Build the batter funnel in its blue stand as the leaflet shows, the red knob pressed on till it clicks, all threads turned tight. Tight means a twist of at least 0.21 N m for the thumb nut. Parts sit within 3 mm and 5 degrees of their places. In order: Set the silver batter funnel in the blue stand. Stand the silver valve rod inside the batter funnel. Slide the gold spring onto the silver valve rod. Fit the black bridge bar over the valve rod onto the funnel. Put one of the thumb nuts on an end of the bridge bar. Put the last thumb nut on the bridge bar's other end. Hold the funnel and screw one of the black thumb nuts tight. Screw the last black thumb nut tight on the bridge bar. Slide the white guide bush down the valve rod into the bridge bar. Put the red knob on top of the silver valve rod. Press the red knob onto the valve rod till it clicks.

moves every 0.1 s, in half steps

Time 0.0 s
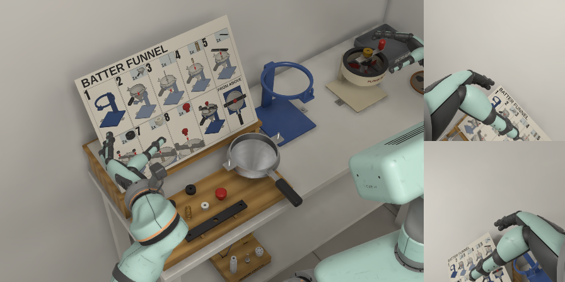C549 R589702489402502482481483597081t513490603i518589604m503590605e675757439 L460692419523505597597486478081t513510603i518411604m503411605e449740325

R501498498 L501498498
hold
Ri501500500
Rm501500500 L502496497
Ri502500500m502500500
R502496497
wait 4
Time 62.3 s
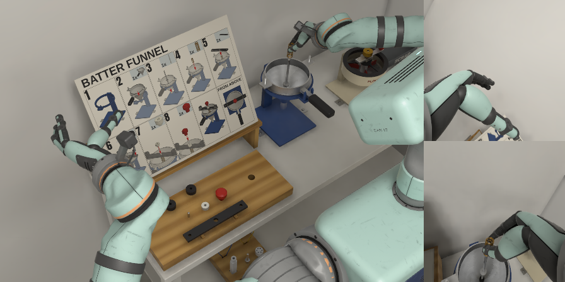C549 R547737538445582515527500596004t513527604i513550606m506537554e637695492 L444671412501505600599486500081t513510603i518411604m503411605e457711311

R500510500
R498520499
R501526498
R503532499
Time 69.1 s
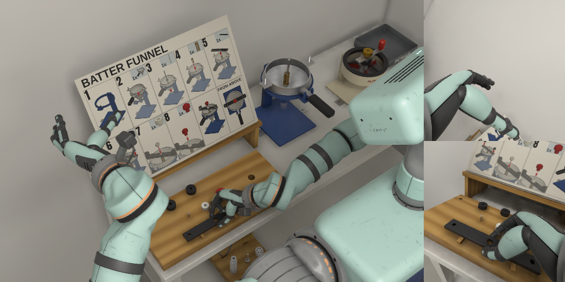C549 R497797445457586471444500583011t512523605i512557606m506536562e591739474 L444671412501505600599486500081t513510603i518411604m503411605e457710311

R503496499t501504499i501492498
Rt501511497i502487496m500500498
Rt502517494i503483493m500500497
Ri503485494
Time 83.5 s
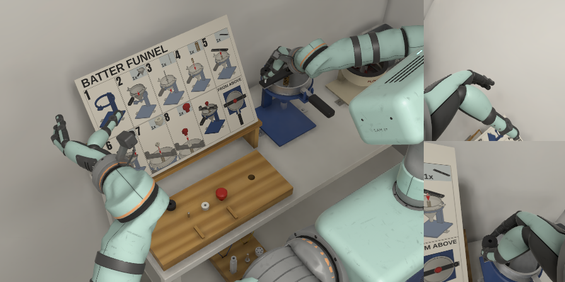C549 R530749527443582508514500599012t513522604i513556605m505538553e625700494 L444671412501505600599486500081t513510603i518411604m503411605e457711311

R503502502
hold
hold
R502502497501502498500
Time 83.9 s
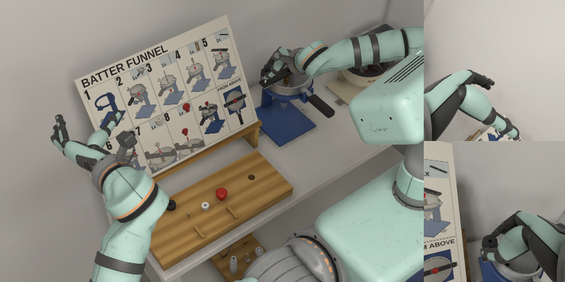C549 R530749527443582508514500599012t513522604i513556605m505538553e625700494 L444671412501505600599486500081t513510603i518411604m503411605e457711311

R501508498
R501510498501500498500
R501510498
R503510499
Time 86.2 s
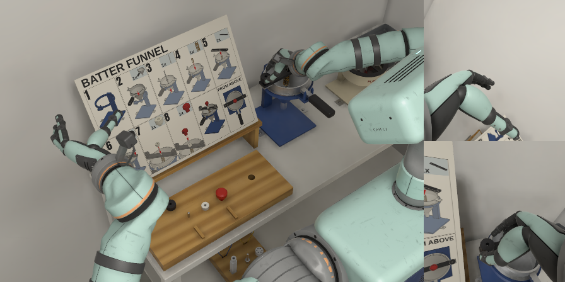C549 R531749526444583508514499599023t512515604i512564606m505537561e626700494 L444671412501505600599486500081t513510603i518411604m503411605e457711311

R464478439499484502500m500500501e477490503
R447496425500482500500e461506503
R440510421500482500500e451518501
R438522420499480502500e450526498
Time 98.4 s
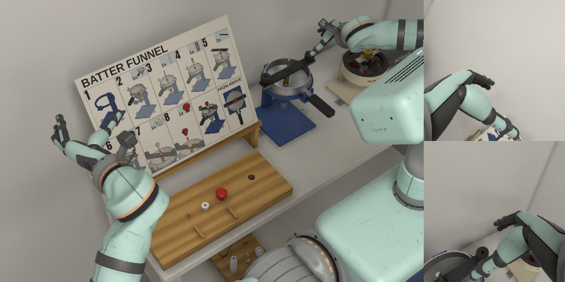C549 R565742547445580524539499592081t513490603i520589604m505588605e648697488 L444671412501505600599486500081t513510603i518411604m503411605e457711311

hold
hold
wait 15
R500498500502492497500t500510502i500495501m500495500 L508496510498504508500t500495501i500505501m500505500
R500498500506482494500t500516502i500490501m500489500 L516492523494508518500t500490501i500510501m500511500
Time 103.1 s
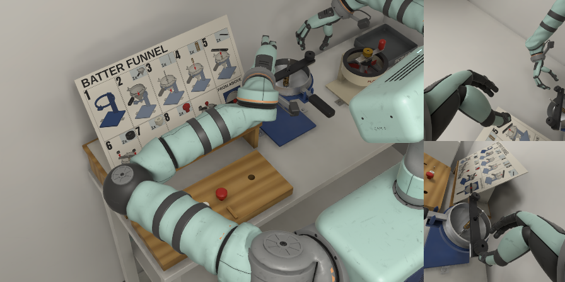C549 R562746549492600495400492502038t513514605i520564606m505564605e631700493 L526707488502572569482568429044t512489604i518433605m504433605e459700397

R496498495508468491500 L568550522492516530500e543490553
R496498495508470491500 L569552517491516532500e548486553
R498500496507476492500 L568552514491514532500
R498500496506482494500 L566550513492514530500
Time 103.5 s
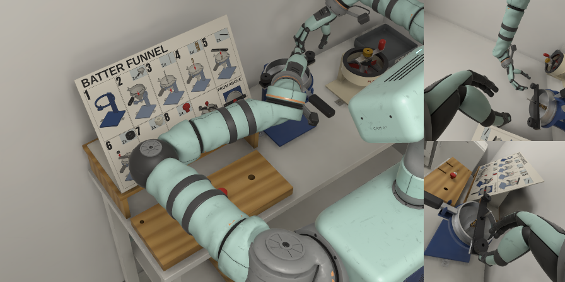C549 R562747549498600499402498481038t513514605i520564606m505564605e623700494 L541720492491576565458556428044t512489604i518433605m504433605e469698409

R499512495503490495500 L566550511491516532500
R499526495 L565550508491516532500
R499528497 L560550508492514530500
R499524497 L557550506492514530500e560484535
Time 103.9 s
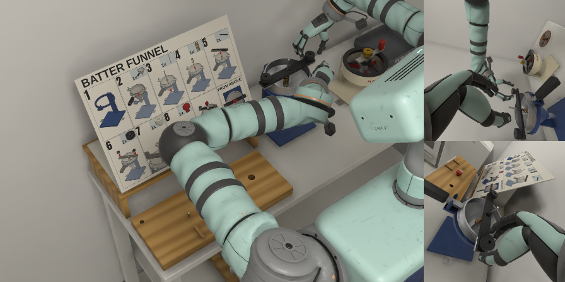C549 R562753549500600500402500478038t513514605i520564606m505564605e620703494 L555732495479577561439538431044t512489604i518433605m504433605e482696418

R499512495 L554548504491516532500
R499500495 L552548503491516532500
L547546502492514530500
L543542502492514530500
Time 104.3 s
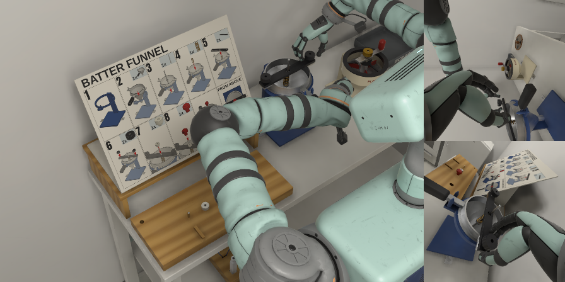C549 R561754549500600500402500478038t513514605i520564606m505564605e620704494 L566743497468574559424517437044t512489604i518433605m504433605e496693424

L535538504492514530500
R500496496 L526536506492512525500
L517536510494508518500
L510538515498504508500
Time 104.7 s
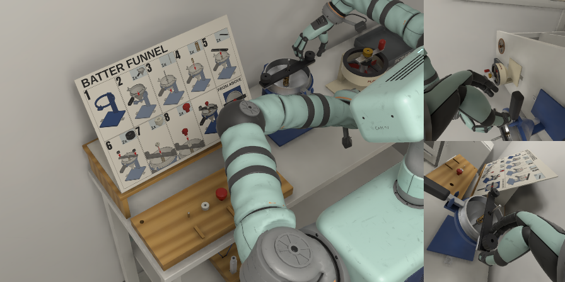C549 R562754549500600500402500478038t513514605i520564606m505564605e620704494 L571752500460571558418500443044t512489604i518433605m504433605e508693427

L497538521e514548499
L486538524
L482532522
L485522517e505528496
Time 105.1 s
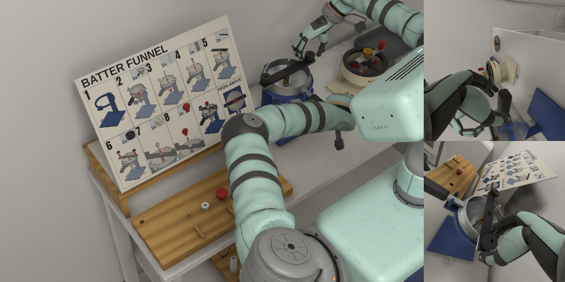C549 R561754549500600500402500478038t513514605i520564606m505564605e620704494 L568761505460571558418500443044t512489604i518433605m504433605e510701427

L490510508e502522497
hold
hold
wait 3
R499496495 L499496495
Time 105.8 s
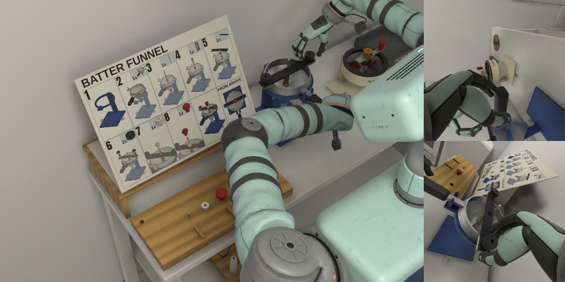C549 R561754549500600500402500478038t513514605i520564606m505564605e619703494 L568762506460571558418500443044t512489604i518433605m504433605e510704427

R498496492 L500494493
hold
hold
Rt500501500i500498500m500499500 L497498498
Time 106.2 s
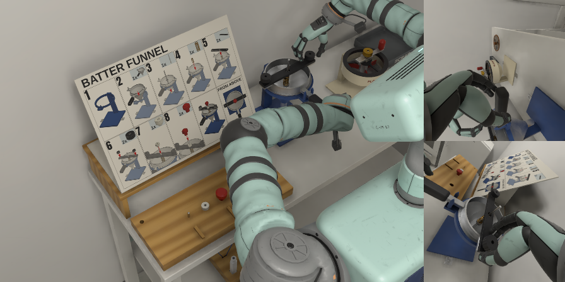C549 R561754549500600500402500478038t513514605i520564606m505564605e620703494 L568762506460571558418500443044t512489604i518433605m504433605e510704427

Rt500506500i500494500m500494500 L496502500t500497500i500503500m500502500
Rt500508500i500492500m500492500 Lt500491500i500508500m500508500
Rt501508499i500496499m500497499 Lt500488500i500512500m500512500
Rt500501500i500497500m500499500 Lt500488500i500512500m500511500
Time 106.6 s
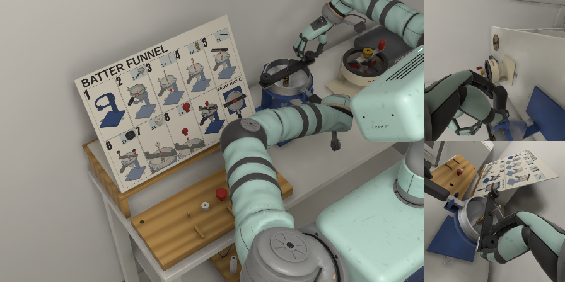C549 R561754549500600500402500478025t513521604i520558605m505558605e620703494 L567762506460571558418500443027t512481604i518441605m504441605e510704426

Rt500501500i500496500m500496500 Lt500490500m500510500
Rt500509498i500495499m500495499 L498496496t500497500i500499500m500505500
Rt502519494i499490497m500491497 Lt501496498i500504498m500501499
Rt503526490i498488495m499489495 Lt502486495i499511496m500504497
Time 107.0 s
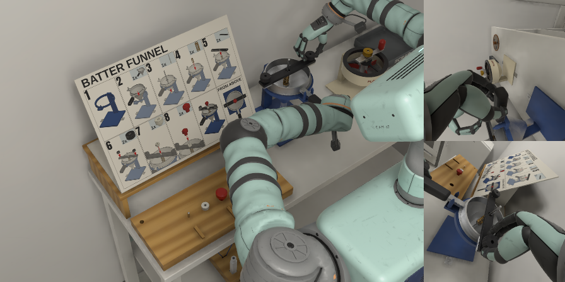C549 R561754549500600500402500478020t513523604i520556605m505556604e620703494 L567762506460571558418500443021t512477604i518444605m503444606e510704426

Ri498488496 Lt503477491i499517494m500507496
R499494495t502525491i498487496m499489496 Lt503476491i499517494m500509497
Ri498486496 Lt503476491i500518494
Rt503524491
hold
Lt502476491
hold
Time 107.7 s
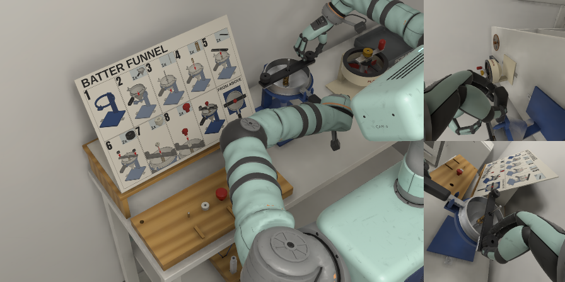C549 R561754549500600500402500478019t512523604i520555605m504555604e620703494 L567762506460571558418500443018t513476604i519446605m503445605e510704426

R500494496500508500500t503522492i498488496m501491496
R500494496500548500500t502519494i499490497m501492497
R500494496501588498500t502517495i499491498m500494498
R501494494500602500500t502515495
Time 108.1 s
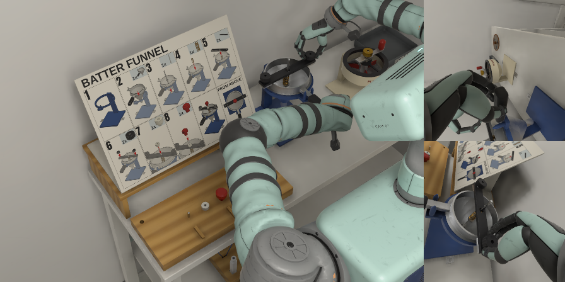C549 R562754549502600500403502523020t512523604i520555605m505555605e631701493 L567762506460571558418500443018t513476604i519446605m503445605e510704426

R499494495502604501500t502514496i498492498m500495498e541440494
R497496494502600501500t503513497i498493498
R497496494499596502500t503512497m500496499
R498496496499598502500
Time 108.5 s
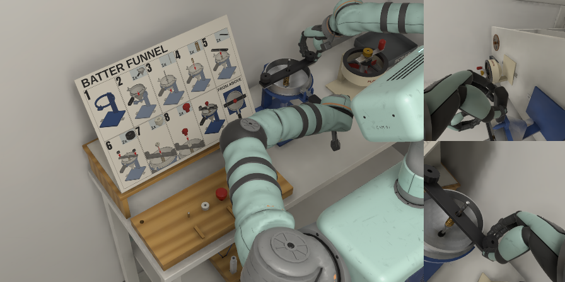C549 R562754548500600499446501584020t511523604i520555605m505556605e636690492 L567762506460571558418500443018t513476604i519446605m503445605e510704426

R498496496502606501500
R498494496503610499500
R498496496501610498500
R498496496499610497500t504511497i499493498m500495498e401498507
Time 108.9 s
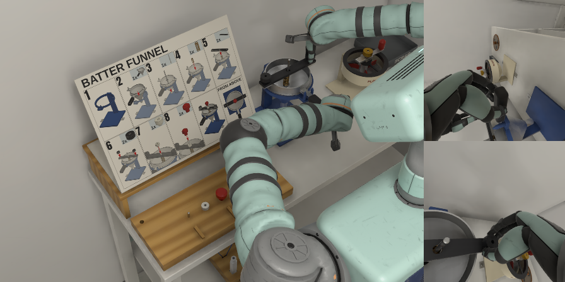C549 R562754549499600500525501597020t511523604i520556605m505556605e624688494 L567762506460571558418500443018t513476604i519446605m503445605e510704426

R498494496499610497500i499494498
R498494496499610497500t502505499i500497499m500498499
R499496495499608497500t499500500i500501500m500501500
R499494495499550497500t500499500
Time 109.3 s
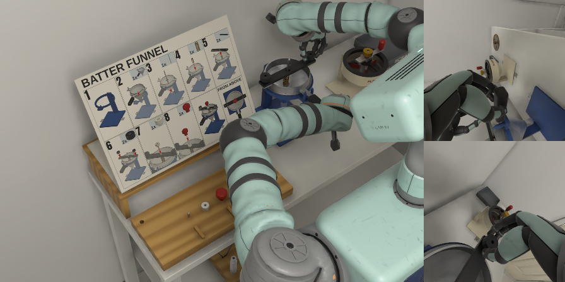C549 R561754549500600500585500552022t510522604i520557605m505557605e601690493 L567762506460571558418500443018t513476604i519446605m503445605e510704426

R499494495500462500500t500499500i500502500m500502500
R501496494500408500500t501498500i500502500m500502500
R501496494500392500500t500497500i500503500m500503500
R499496495500390500500t500496500m500503500e594500502
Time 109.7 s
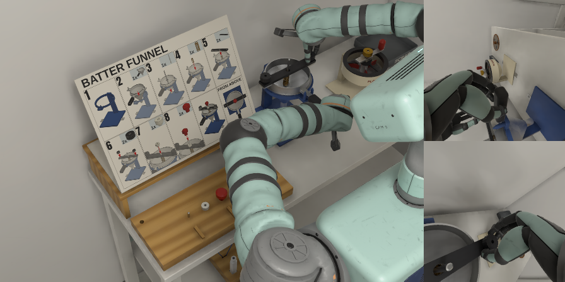C549 R561754549499600500535500594027t511520604i520560605m505560605e616688495 L567762506460571558418500443018t513476604i519446605m503445605e510704426

R498496496500390500500t500497500m500502500
R499496497500390500500t501498500i500501500 Lm501509496
R501496498500392500500
R502496497500396500500t501500500
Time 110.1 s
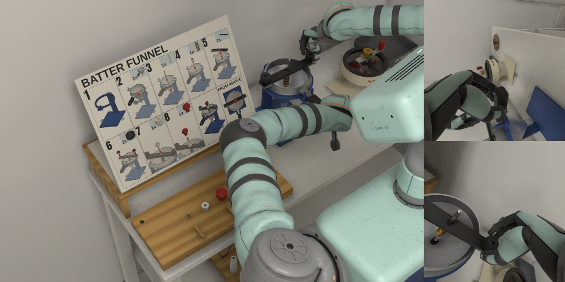C549 R561754548501600499454501589031t512517604i520561605m505561605e633689493 L567762506460571558418500443018t513476604i519446605m504445605e509704427

R501496498500400500500t501500500
R500496500499402502500
R500496500499398502500
R498496499499394502500t500504500i500495500m501496500
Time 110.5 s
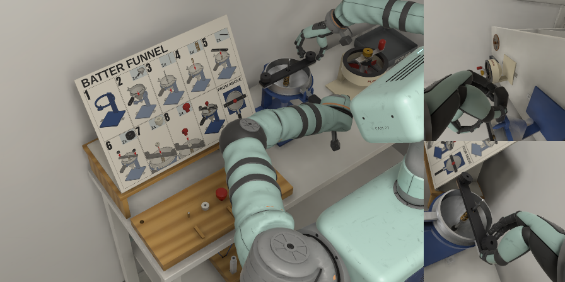C549 R562754549501600500405502531031t512517604i520561605m505561605e636696492 L567762506460571558418500443018t513476604i519446605m504445605e509704427

R499498497499392502500t500505500
R498498496501424503500i500494500m500495500
R497496494502510501500t500504500i500496500m500495500
R500496496501580498500t500503499i500498499m500499499
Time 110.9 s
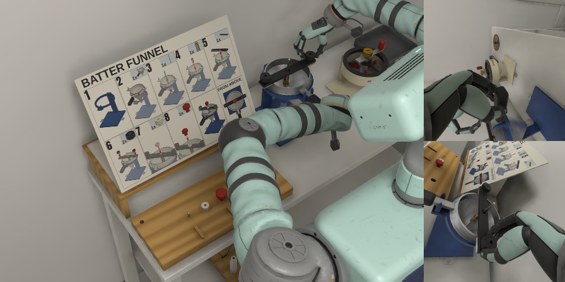C549 R561754549501600500400501510022t512520605i520556606m505555605e628702493 L567762506460571558418501443018t513476604i519446605m504445605e510704427

R503496495501602498500t501508498i499497499m500498499
R500496493500604500500t503512497i499495498m500497498 Lt503476490
R497496494501598503500t503510498
R496496495502596501500t503511498i499493498m500495499
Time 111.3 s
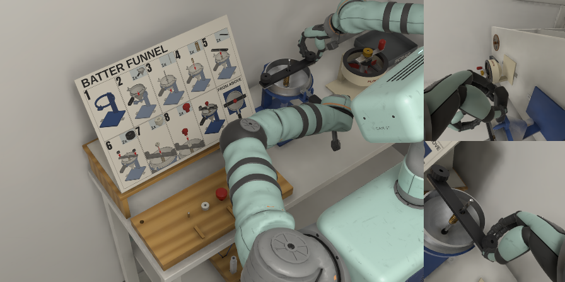C549 R562754548500600499435501576020t511523604i520556605m506555604e637692492 L567762506460571558418500443018t513476604i519446605m504445605e509704427

R496494495500600500500
R495494497500606500500t504510498
R495496497503610499500
R498496496502610497500
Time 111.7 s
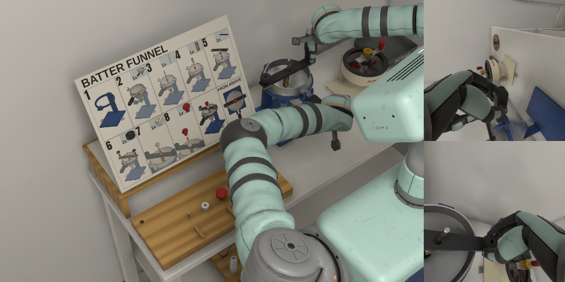C549 R562754549499600499511501599020t511523604i520555605m506555605e627689494 L567762506460571558418500443018t513476604i519446605m504445605e509704427

R498494496501610498500e399496506
R498494496501610498500t503509498i499494499m499497499
R498496496500610496500t501503500i500498500m500499500
R498494496500598496500t500499500i500501500m500501500
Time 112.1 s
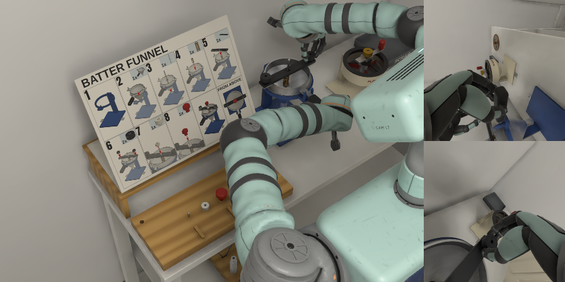C549 R562754549499600500580501559021t511522604i520556605m505555605e605689494 L567762506460571558418500443018t513476604i519446605m504445605e510704427

R498494496501524498500t500499500i500501500
R498496496501440498500t501498500i500502500m500502500
R500496496500400500500t501498500i500502500m500502500
R500494496500392500500t500497500i500503500m500503500
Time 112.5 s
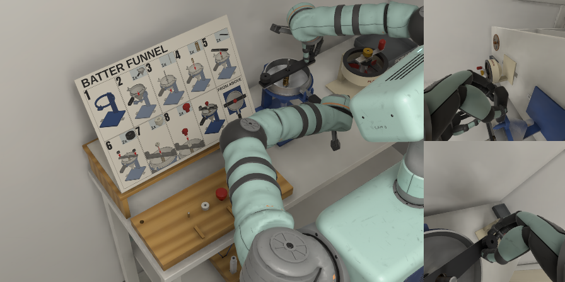C549 R562754549500600499548501588026t512520604i520558606m505558605e612689494 L567762506460571558418500443018t513476604i519446605m504445605e510704427

R498494496502392501500m500503500e593500499
R498496496500392500500t500498500
R499496497500390500500t501499500i500501500
R501496498500390500500m500501500
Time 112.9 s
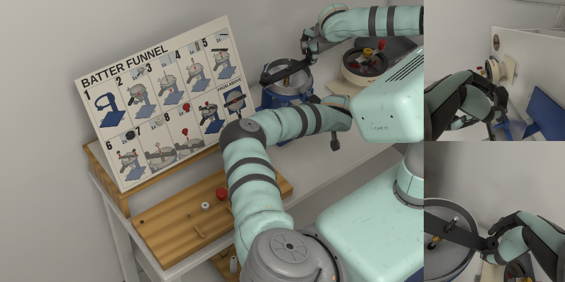C549 R561754548501600500467501594030t512518604i520560606m505560605e631690493 L567762506460571558418500443018t513476604i519446605m504445605e509704427

R502498497499396502500
R501498498499404502500
R500496500500402500500
R500496500500398500500t500501500i500499500m500499500
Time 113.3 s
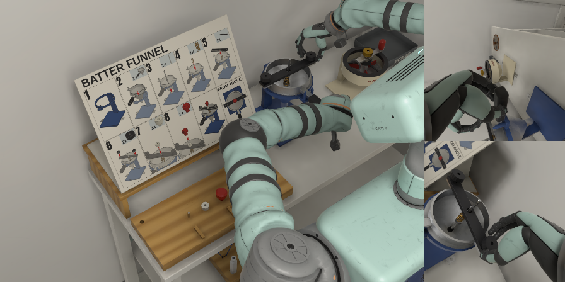C549 R562754549502600500411502545030t512518604i520561606m505561605e637694492 L567762506460571558418500443018t513476604i519446605m504445605e509704427

R498496499499392502500t500505500i500494500m500495500
R498498499499390502500t500502500
R499498495501420503500t500499500i500494500m500495500
R498498492502464501500t500502500i500499500m500500499
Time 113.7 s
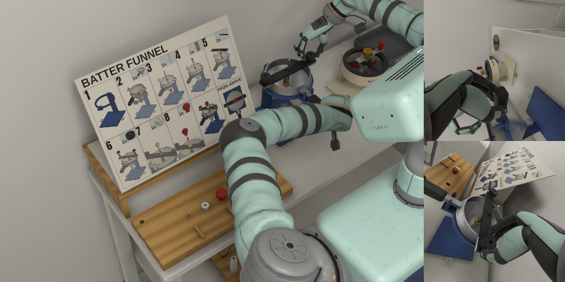C549 R561754549499600500402499480025t513518605i520556606m505556605e622704494 L567762506460571558418500443018t513476604i519446605m504445605e509704427

Rt501508499i499497499m500499499
Rt501510498i499497499m500498499
Rt500506499i500498499m500499500
R499496497498530499500t500506499i500496499m500498500
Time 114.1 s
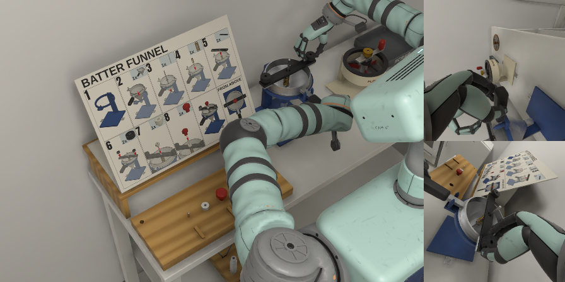C549 R561754549500600500402500482022t512521604i520556605m505556605e621704494 L567762506460571558418500443018t513476604i519446605m504445605e509704427

R499496497498574499500t501506499i499495499m500497500
R500494496501600498500t501508498i499494498m500496499 Lt503476491i497518493
R501496494502604501500t503509498
R499496495502602501500t503511497i499493498m500496498
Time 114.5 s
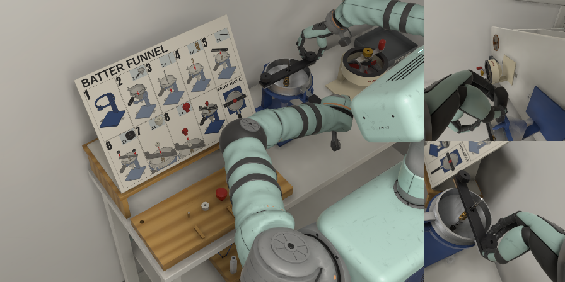C549 R562754549501600500415501553020t511522604i520555605m505555605e636697492 L567762506460571558418500443018t513477604i517446605m504445605e509704427

R497496494499600502500t504512497
R495496493499600502500 Li500517494
R496494495502604501500i499492498
R496494495503610499500t505510498m500495498
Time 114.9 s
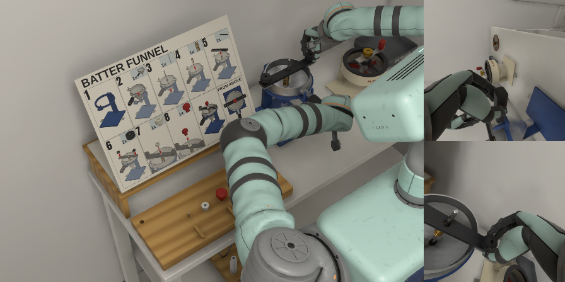C549 R562754549499600499477501597020t510523604i521556605m506555605e634690493 L567762506460571558418500443018t513476604i517446605m504445605e509704427

R498494496501610498500e419492513
R497494498501610498500
R496494495502610497500
R498496496500610496500t503507499i499495499m500497499
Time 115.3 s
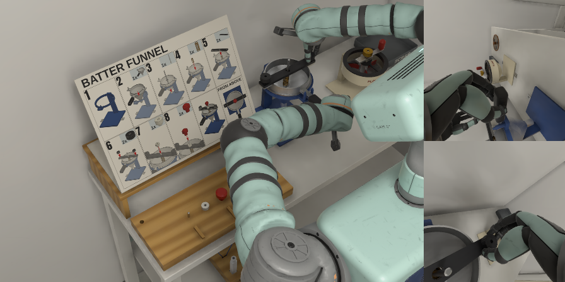C549 R562754549499600500557501582020t511522604i521555605m506555604e615689495 L567762506460571558418500443018t513476604i517446605m504445605e510704426

R498494496499610497500t500501500i500499500m500499500
R496494495501576498500t500499500i500501500m500501500
R498494496501490498500i500502500m500502500
R500494496501418498500t501498500i500503500m500502500 L500496496502500501500
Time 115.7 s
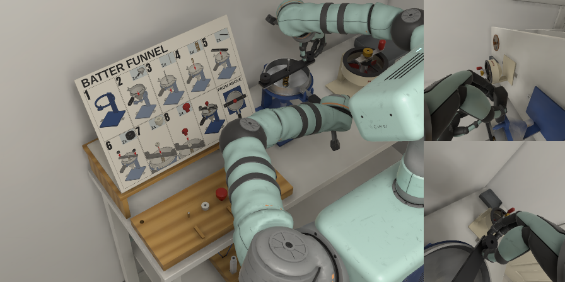C549 R561754549499600500574501567024t511521604i521557606m506557605e603691493 L567762506460571558418500443018t513476604i517445605m504445605e510704427

R501494494501394498500t500498500i500503500m500503500e599490509 L500496496
R499494495500392500500t500497500i500503500m500503500
R498496496500390500500
R499494497500390500500t501498500i500502500
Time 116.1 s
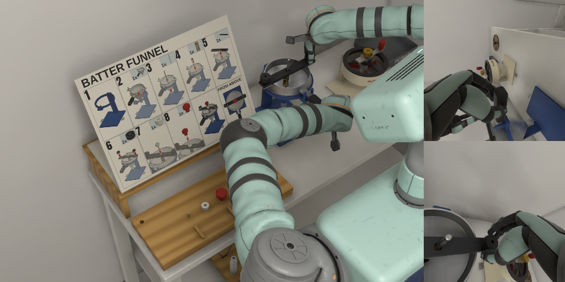C549 R561754548500600500500500600029t511518604i521560606m506560605e625690494 L567762506460571559418500443018t513476604i517445605m504445605e510704427

R501496498500390500500e566502490
R501496498500394500500i499501500
R501496498499400502500t501500500m500501501
R500496500499402502500 Lt502477491i500518493
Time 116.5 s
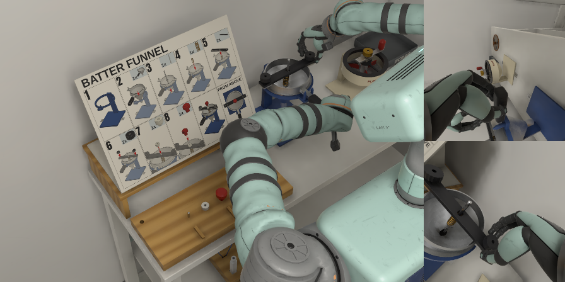C549 R562754548501600499428501570031t512518604i520561606m506561605e636691492 L567762506460571559418500443018t513476604i517445605m504445605e510704426

R500496500502400501500e495558501
R498496499501396503500t501503500i500496500m500497500
R499496497499390502500t500505500i500494500m500494500
R498496496501404503500
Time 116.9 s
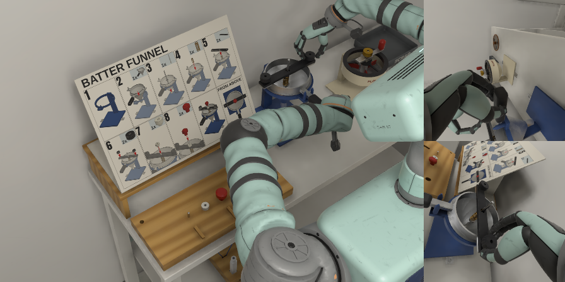C549 R561754549500600500400500498024t513521604i520558606m506558606e630702493 L567762506460571558418500443018t513476604i517446605m504445605e510704426

R498498496502482501500t500504500i500495500m500495500
R499496495501566498500t500501500i500498500m500499500
R504496493501602498500t501506499i500497499m500498499
R502496492500606500500t502511497i499496498m499496498
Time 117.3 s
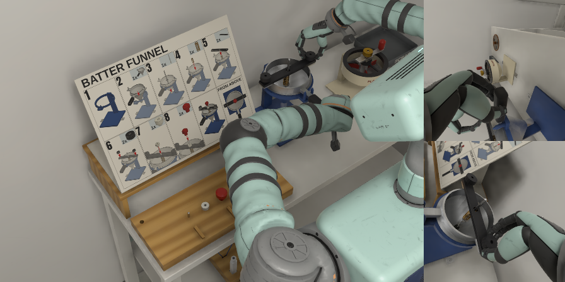C549 R562754549501600500409501542022t512521604i520556606m506556606e635700492 L567762506460570558418500443018t512476604i517446605m504445605e510704426

R497496494500602500500t503513496i499494498m499494497e513444498
R494496494500598500500t503511497
R495494497502602501500t503512497i499493498m500494498
R497494498503608502500
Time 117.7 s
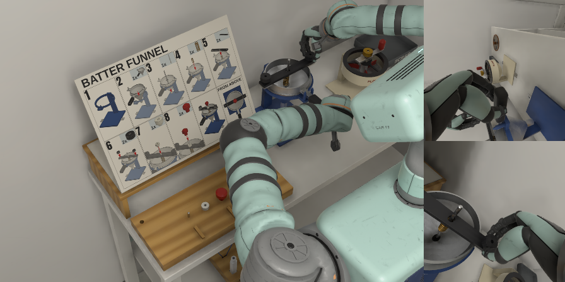C549 R562754549500600499465501594020t512523604i520556605m505555605e635691493 L567762506460571558418500443018t513476604i517446605m504445605e510704427

R498494496502610501500
R498494496503610499500
R498494496501610498500
R498494496501610498500t503510498i499494499e390500503
